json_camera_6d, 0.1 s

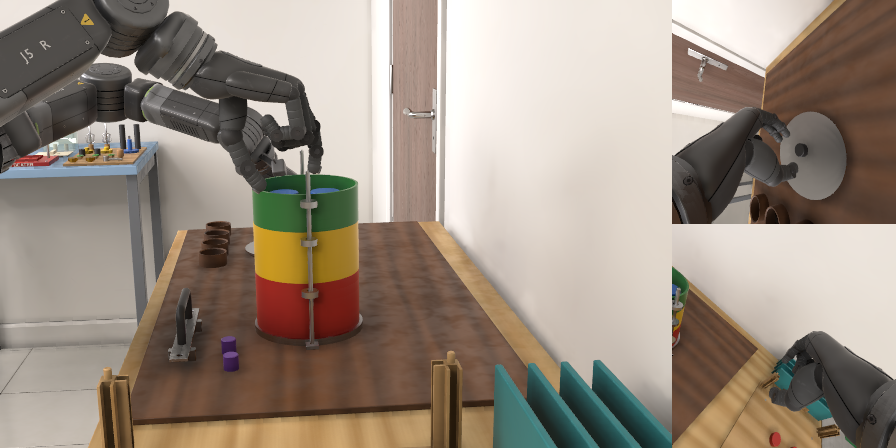R -52 -55 882, 27 92 29, 93 -33 19, 28, tips 15 17 124, 15 77 126, 7 44 74, -10 40 66, -22 39 59. L -102 -2 1664, -16 87 47, -81 15 -56, 41, tips 14 -19 124, 24 -75 125, 6 -75 125, -10 -40 66, -21 -39 60. Base. Camera 456, -2 -97 -24
{"right": {"position": [-0.052, -0.055, 0.882], "rotation": [-0.267, -0.222, 0.938, 0.926, -0.327, 0.186], "gripper": 0.028, "thumb": [0.015, 0.017, 0.124], "index": [0.015, 0.077, 0.126], "middle": [0.007, 0.044, 0.074], "ring": [-0.010, 0.040, 0.066], "little": [-0.022, 0.039, 0.059]}, "left": {"position": [-0.102, -0.002, 1.664], "rotation": [0.558, 0.473, -0.682, -0.814, 0.154, -0.560], "gripper": 0.041, "thumb": [0.014, -0.019, 0.124], "index": [0.024, -0.075, 0.125], "middle": [0.006, -0.075, 0.125], "ring": [-0.010, -0.040, 0.066], "little": [-0.021, -0.039, 0.060]}, "base": [0.000, 0.000, 0.000]}

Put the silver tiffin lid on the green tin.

{"right": {"position": [-0.052, -0.055, 0.882], "rotation": [-0.267, -0.223, 0.937, 0.926, -0.328, 0.186], "gripper": 0.028, "thumb": [0.015, 0.017, 0.124], "index": [0.015, 0.077, 0.126], "middle": [0.007, 0.044, 0.074], "ring": [-0.010, 0.040, 0.066], "little": [-0.021, 0.039, 0.059]}, "left": {"position": [-0.101, 0.016, 1.667], "rotation": [0.551, 0.475, -0.686, -0.819, 0.151, -0.553], "gripper": 0.036, "thumb": [0.015, -0.023, 0.124], "index": [0.024, -0.073, 0.125], "middle": [0.006, -0.073, 0.125], "ring": [-0.010, -0.040, 0.066], "little": [-0.021, -0.039, 0.059]}, "base": [0.000, 0.000, 0.000]}
